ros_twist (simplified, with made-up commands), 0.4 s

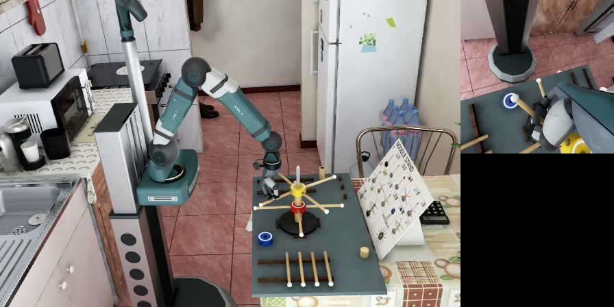R 465 -66 170, 33 -50 -80, -44 67 -60, 0, tips 18 37 105, 19 54 108, 6 45 62. Base. Camera 531 -1474 1192, -13 86 -50, 99 11 -8

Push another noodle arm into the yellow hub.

twist: {linear: {x: -0.018, y: -0.006, z: 0.002}, angular: {x: 0.00, y: 0.00, z: -0.07}}
gripper: {position: 0.000}
thumb: {thumb_x: 0.000, thumb_y: 0.000, thumb_z: 0.000}
index: {index_x: 0.000, index_y: 0.000, index_z: 0.000}
middle: {middle_x: 0.000, middle_y: 0.000, middle_z: 0.000}
cmd_vel: {linear: {x: 0.000, y: 0.000}, angular: {z: 0.000}}
